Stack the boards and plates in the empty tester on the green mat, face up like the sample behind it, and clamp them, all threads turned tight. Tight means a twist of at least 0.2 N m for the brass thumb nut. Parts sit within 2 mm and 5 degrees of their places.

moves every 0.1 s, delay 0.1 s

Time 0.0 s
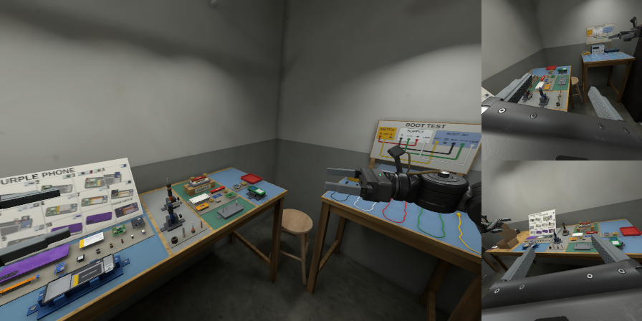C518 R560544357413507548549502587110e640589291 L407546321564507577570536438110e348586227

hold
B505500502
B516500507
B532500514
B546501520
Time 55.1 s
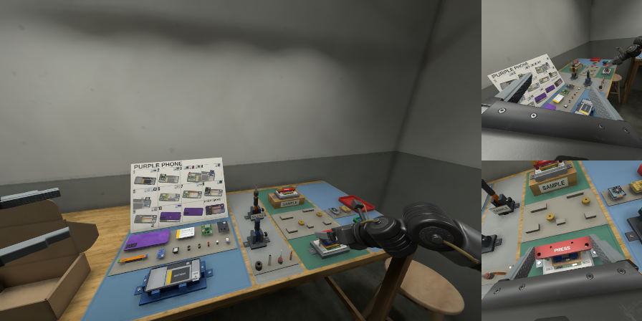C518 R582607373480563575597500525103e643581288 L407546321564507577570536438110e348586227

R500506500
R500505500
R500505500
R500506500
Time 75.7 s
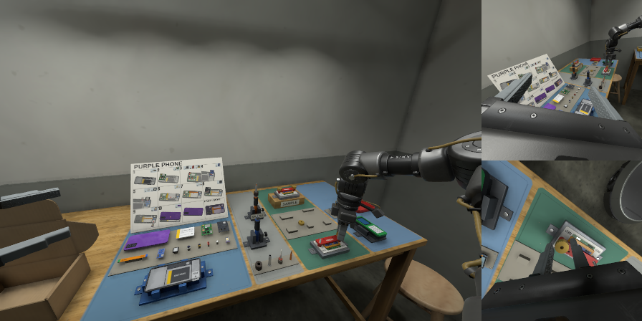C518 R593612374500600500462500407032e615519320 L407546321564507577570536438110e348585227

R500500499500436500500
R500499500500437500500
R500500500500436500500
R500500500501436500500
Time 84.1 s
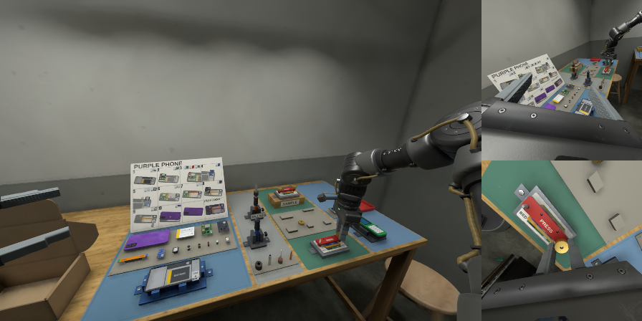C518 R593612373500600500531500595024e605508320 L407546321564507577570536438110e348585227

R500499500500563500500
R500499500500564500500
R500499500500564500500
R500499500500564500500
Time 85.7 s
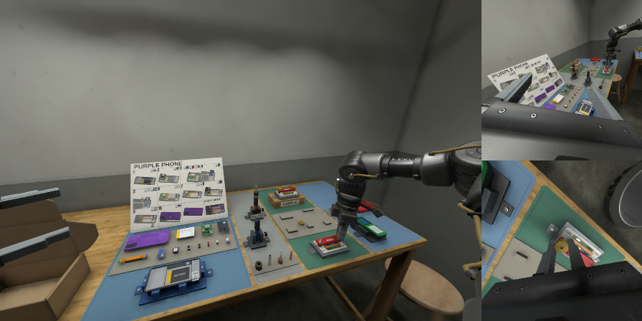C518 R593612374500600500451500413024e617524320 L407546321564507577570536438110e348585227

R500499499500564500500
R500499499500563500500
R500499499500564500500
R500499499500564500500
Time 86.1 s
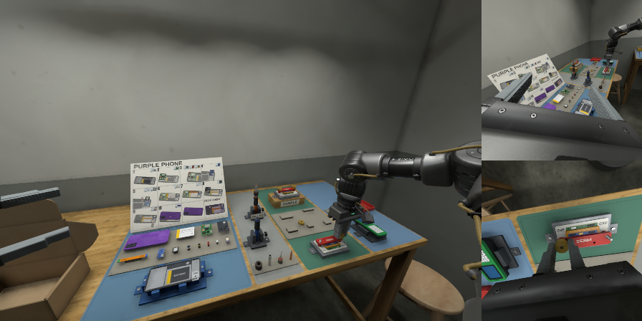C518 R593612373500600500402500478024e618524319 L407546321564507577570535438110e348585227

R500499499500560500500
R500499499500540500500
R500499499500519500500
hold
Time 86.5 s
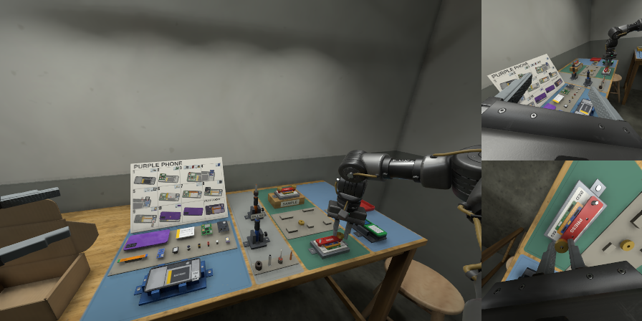C518 R593612373500600500413500550024e619526320 L407546321564507577570536438110e347585227

hold
hold
R500499499500476500510e494487499
R500499499500453500508
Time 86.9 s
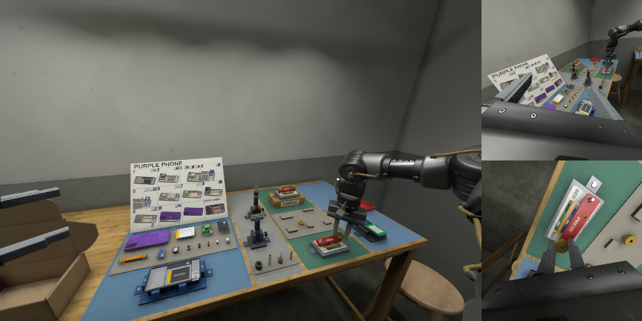C518 R593612374500600500415500553024e619527320 L407546321564507577570536438110e348585227

R500499499500439500500
R500499499499436500500
R500499500500436500500
R500500501500436500500
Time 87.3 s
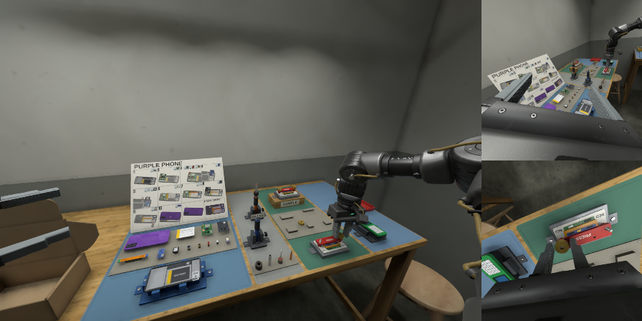C518 R593612373500600500403500478032e616521320 L407546321564507577570536438110e348585227

R500500500500436500500
R500500499500437500500
R500500499500437500500
R500500500500437500500
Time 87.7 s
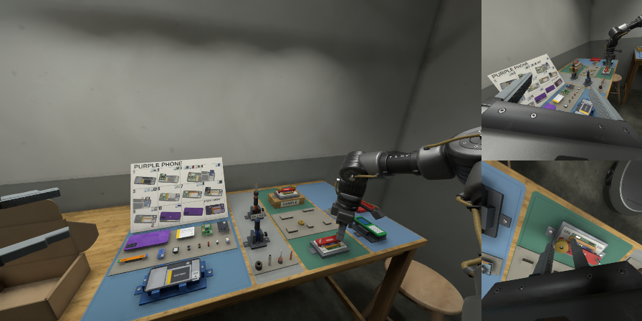C518 R593612373500600500451500413032e614517319 L407546321564507577570536438110e348585227

R500500500500436500500e494493501
R500500500500437500500
R500500500501436500500
R500500500501437500500
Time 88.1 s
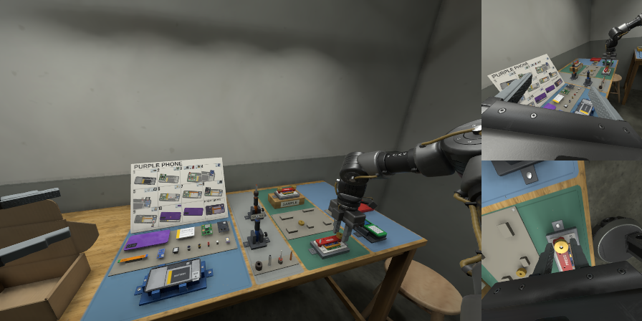C518 R593613373500600500532500405032e611514320 L407546321564507577570536438110e348586227

R500499500500437500500
R500499500500436500500
R500500500500436500500
R500500500500437500500
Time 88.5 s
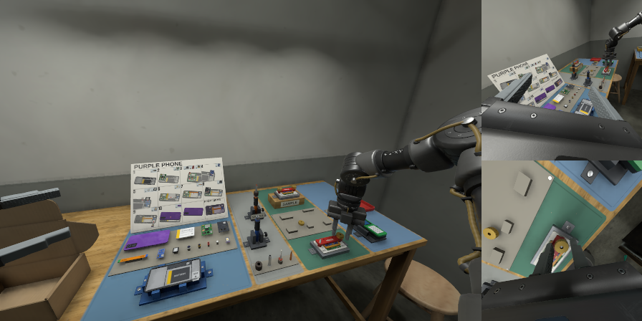C518 R593612373500600500592500461032e607510320 L407546321564507577570536438110e348586227

R500500500500437500500
R500500500500436500500e491493500
R500500500500436500500e497498500
R500500500500436500500e500499499
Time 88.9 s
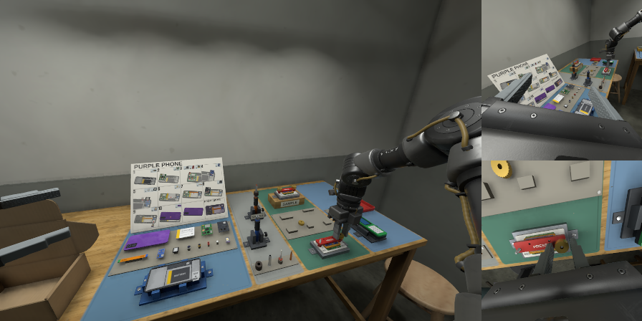C518 R593612373500600500591500542032e602506320 L407546321564507577570536438110e348585227

R500500500500437500500e502501499
R500500500500436500500e501500499
R500500500500436500500e502501499
R500499500500436500500
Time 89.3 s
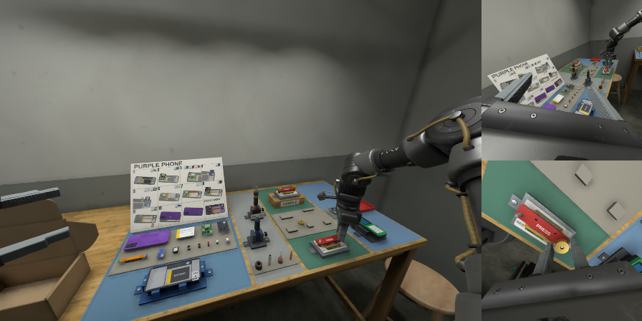C518 R593612373500600500530500595032e603506320 L407546321564507577570536438110e348585227

R500500500500436500500
R500500500500444500487
R500500500500483500500
R500500500500527500500
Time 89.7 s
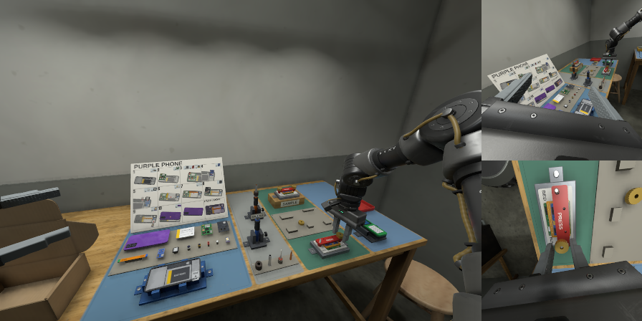C518 R593612374500600500455500589025e600504320 L407546321564507577570536438110e348585227

R500500500500556501500
R500500500500564501500
R500500500500564500493
R500500500500564500504
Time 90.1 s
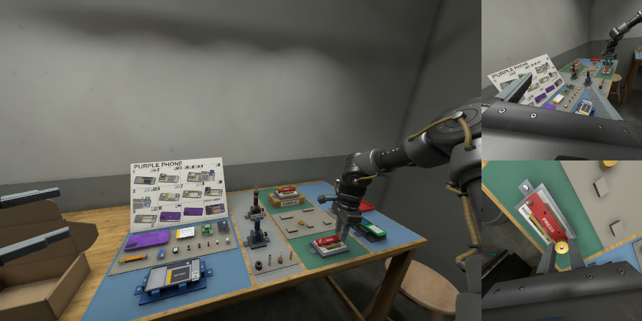C518 R593612374500600500521500598024e603507320 L407546321564507577570536438110e348585227

R500500500500564500500
R500500500500564500500
R500499500500564500500
R500499500500564500500
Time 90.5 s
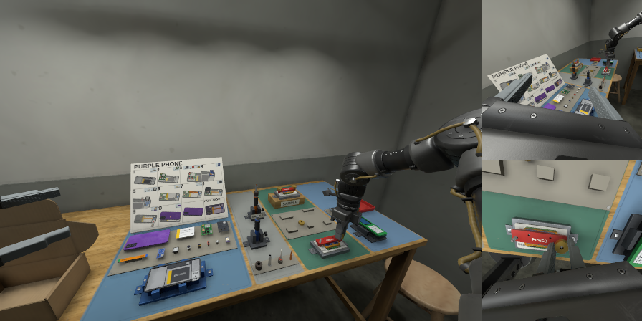C518 R593612374500600500587500550024e607511320 L407546321564507577570536438110e348585227

R500499499500563500500
R500499499500563500500
R500499499500563500500
R500499500500563500500
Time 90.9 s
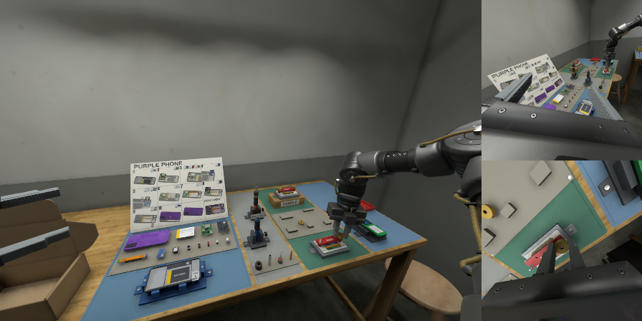C518 R593612373500600500595500469024e611515319 L407546321564507577570536438110e348585227

R500499500500564500500
R500499500500563500500e510513500
R500499500500564500500
R500499500500563500500
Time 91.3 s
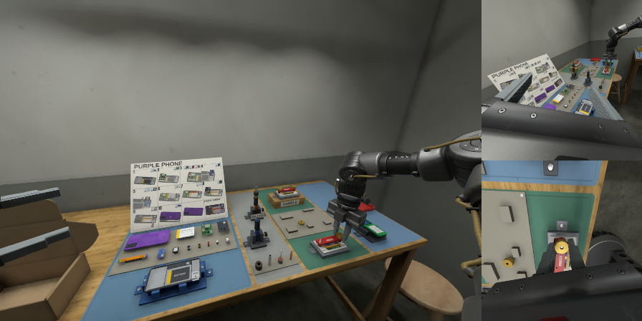C518 R593613373500600500541500409024e614519320 L407546321564507577570535438110e348586227

R500499500500563500500
R500499500500564500500
R500499500500563500500
R500499500500564500500e501502500
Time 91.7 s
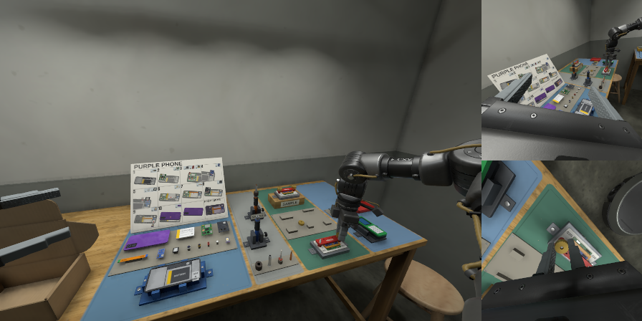C518 R593613373500600500460500408024e617523320 L407546321564507577570536438110e348586227

R500499500500564500500
R500499500500564500500e499498500
R500499500500563500500
R500499500500563500500
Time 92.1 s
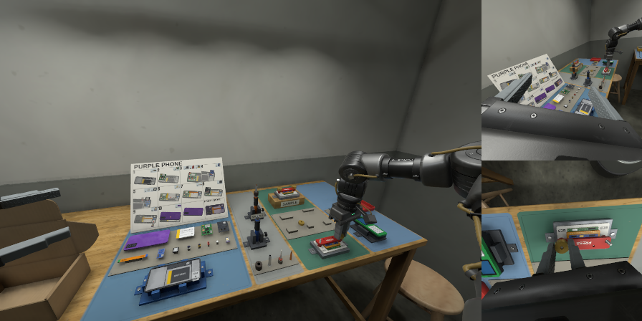C518 R593613374500600500405500468024e618524320 L407546321564507577570536438110e348586227

R500499500500564500500
R500499500500560500500
R500499500500541500500
R500499500500519500500
